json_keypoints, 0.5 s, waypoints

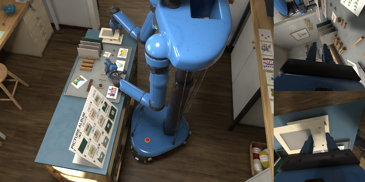R 395 -509 77, 0 0 -100, -100 8 0, 43. L 421 -138 150, 48 -86 -15, 35 35 -87, 22. Base. Camera 134 967 1510, 3 -54 -84, -100 -7 1
{"right": {"points": [395.1, -508.6, 197.3, 426.7, -511.0, 77.3, 363.7, -506.1, 77.3]}, "left": {"points": [363.1, -34.3, 168.4, 428.1, -130.6, 131.7, 413.5, -145.2, 168.4]}, "base": [0.0, 0.0, 0.000]}

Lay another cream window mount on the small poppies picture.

{"right": {"points": [373.9, -508.5, 187.0, 403.2, -510.7, 67.1, 345.0, -506.2, 67.0]}, "left": {"points": [363.4, -34.4, 168.1, 428.3, -130.7, 131.4, 413.8, -145.3, 168.1]}, "base": [0.1, 0.1, 0.000]}
